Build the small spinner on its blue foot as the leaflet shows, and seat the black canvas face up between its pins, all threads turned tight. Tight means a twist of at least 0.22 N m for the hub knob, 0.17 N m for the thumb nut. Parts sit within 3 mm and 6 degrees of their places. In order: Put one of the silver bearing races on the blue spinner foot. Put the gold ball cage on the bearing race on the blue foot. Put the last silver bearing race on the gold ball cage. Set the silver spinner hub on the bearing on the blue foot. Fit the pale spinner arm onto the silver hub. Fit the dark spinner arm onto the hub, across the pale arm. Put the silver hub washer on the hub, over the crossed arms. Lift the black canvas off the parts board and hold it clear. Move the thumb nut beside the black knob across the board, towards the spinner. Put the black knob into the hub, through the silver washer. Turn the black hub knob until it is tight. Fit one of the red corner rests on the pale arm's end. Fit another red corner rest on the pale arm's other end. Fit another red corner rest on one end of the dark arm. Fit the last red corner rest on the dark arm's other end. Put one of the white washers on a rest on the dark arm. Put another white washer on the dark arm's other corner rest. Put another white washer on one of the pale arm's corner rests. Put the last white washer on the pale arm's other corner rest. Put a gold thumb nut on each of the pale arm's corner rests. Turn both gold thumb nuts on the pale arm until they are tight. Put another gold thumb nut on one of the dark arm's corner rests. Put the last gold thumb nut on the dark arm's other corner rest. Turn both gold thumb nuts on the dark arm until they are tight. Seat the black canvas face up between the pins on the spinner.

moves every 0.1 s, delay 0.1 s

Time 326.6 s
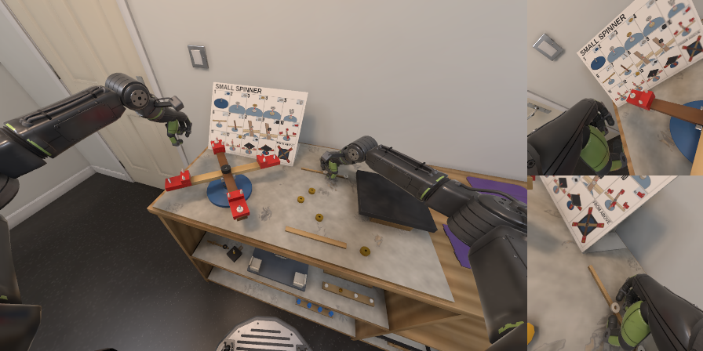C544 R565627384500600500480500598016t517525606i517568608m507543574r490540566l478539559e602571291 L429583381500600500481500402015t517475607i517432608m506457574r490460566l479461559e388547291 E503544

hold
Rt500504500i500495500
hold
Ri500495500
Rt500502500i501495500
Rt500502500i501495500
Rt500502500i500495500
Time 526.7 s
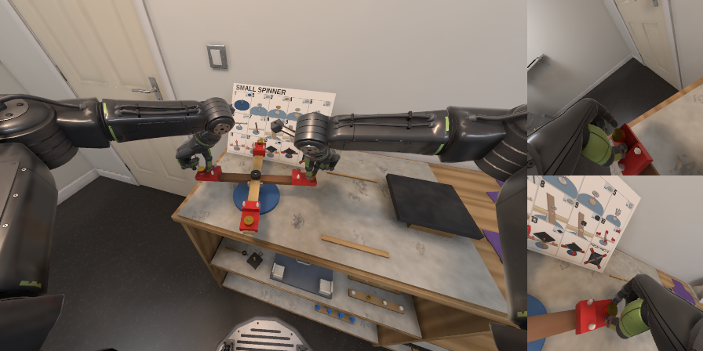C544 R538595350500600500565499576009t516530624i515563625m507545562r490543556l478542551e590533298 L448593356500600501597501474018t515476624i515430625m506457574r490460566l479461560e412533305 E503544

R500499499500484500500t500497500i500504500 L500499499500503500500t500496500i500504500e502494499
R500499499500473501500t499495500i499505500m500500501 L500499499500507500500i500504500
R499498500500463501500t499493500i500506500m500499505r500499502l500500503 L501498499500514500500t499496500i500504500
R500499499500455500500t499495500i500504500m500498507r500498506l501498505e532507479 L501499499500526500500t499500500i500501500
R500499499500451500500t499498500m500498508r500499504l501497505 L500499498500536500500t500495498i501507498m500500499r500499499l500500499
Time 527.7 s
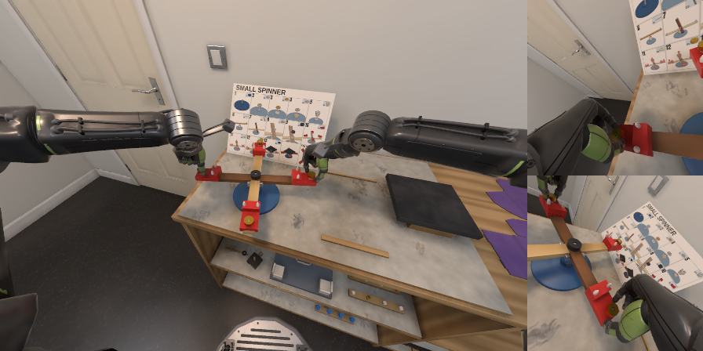C543 R538595351500600499449501586020t515522624i515571625m506543573r490539564l478540558e611538284 L448594356500600500544500410008t515469624i515436625m506457571r491460563l479461557e395532294 E503544

R500500499501462500500r500501501e497513506 L500499499500538499500t501486496m500500497r500500497l500500498
R500499499500461500500r500501501 L500499499500539500500m500500497r500500497l500500498
R500499499500460500500 L501499499501540500500
R500499499500460500500 L501499499501540500500m500500497r499499498l500499498
R500499499500460500500e476509521 L500499499500539500500e495507496
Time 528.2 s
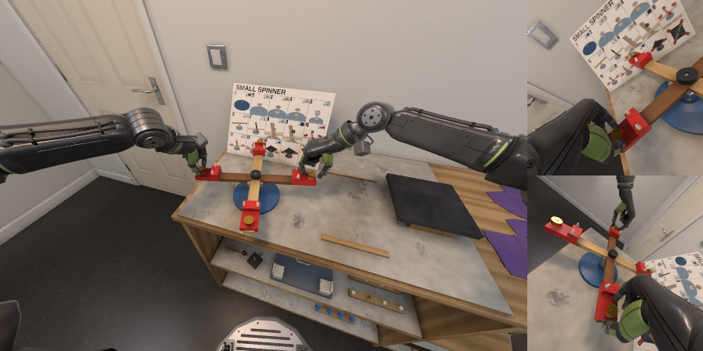C543 R538595351501600500405501531020t515523624i515571625m506543574r490540566l479539559e608546288 L448593356500600500473500404008t515469624i515436625m507456567r491460559l479461553e383538283 E503544

R500499499500461500500 L501499500500538500500
R501500499500461500500 L501499500500539500500m500499498r500499499l500499499e502517507
R501500499500461500500 L501499499500540500500e506526513
R500499499500461500500 L501499498500543500500
R500499498501461499500 L501499498500547500500m500499499r500499499l500499499
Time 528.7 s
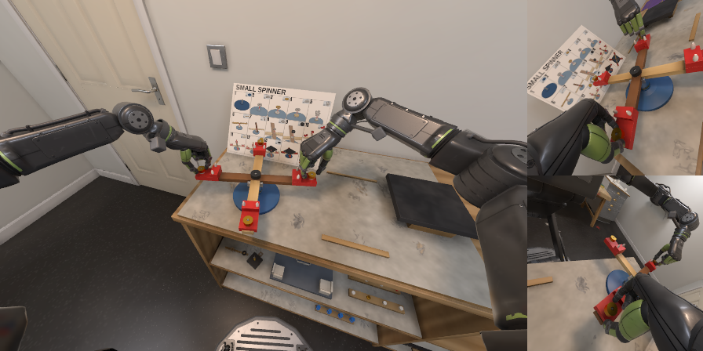C544 R538595351500600500409500459020t515523624i515571625m506543574r490540566l479539559e593550299 L448593357500600500416500446008t515469624i515436625m507456563r490459557l478459552e383546285 E503544

R501499498500471499500e467496514 L502498498500547500500
R501499498500486500500 L502498498500545500500
L502498498501532500500
L502499498501514500500
hold
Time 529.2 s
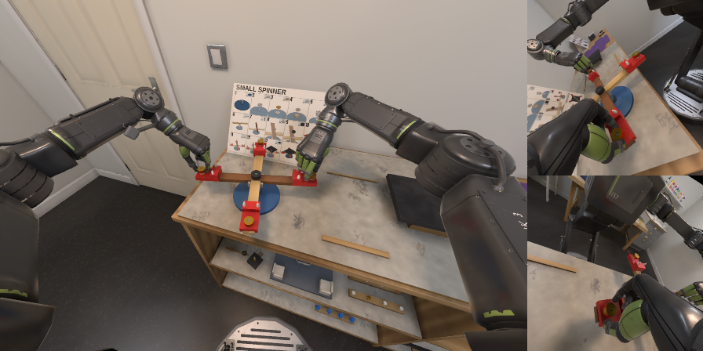C544 R538595350500600500433500426020t515523624i515571625m506543574r490540566l479539559e582549304 L448594356501600500402500521009t516469624i515436625m507455562r490458556l478458551e395551297 E503544

hold
R501499499
Rt500501500i500499500 Li502512496r499499500
R502499499500501500500t500505500i500495500 Lt500493498i501506498r500499500
R503500499 Lt500501500i500499500r500501500
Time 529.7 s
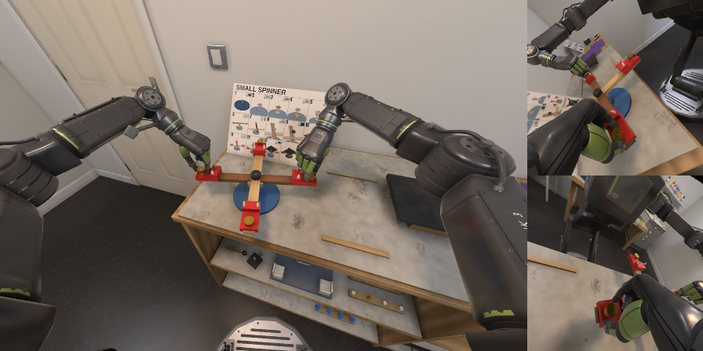C544 R538595351500600500433500426019t515523624i515571625m506543574r490540566l479539559e582549305 L448594356500600501403500524009t516470624i515436625m507455562r490458556l478458551e395551298 E503544

R503500498500501500500t500505500i500495500 L502499499500494500500t500502500i500498500r500501500
R502499498500501500500t500505500i500495500 L501498499500487500500t500504500i500496500
R501499498500505500500t500504500i500495500 L500498499500476500500t500505500i500495500m500501503r500501502l500501502
R500499499500511500500t500504500i500499500 L499499499500463501500t500505500m500502507r500501503l500501503
R501499499500519500500t500503499i500495499 L500499499500457500500i500497500m500501508r500501507l501502506e476494475
